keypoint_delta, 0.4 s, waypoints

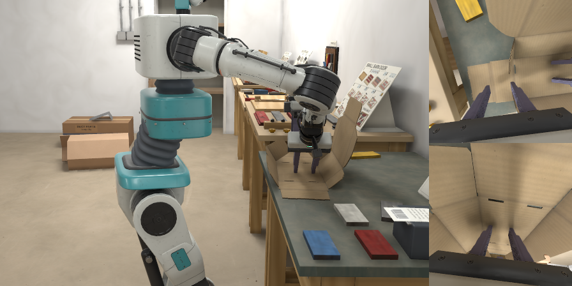R 300 426 1422, 6 78 62, -100 0 9, 46. L 299 389 1604, 0 100 -3, -8 -3 -100, 58. Base. Camera 1225, 0 23 97, 100 0 0

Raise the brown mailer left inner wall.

R498511501502504496493503496 L512515577495497489502502498 B500500500
